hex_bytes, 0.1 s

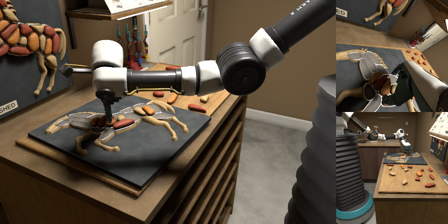R -183 398 744, 0 100 0, -21 0 98, 42, tips 15 8 125, 15 87 125, 7 43 73, -10 42 64, -22 39 58. Base. Camera 471, -1 47 88, 100 1 0

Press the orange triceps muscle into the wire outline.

7F88457FC8008008008E7800800800800800800800800800800800800800800800800800800
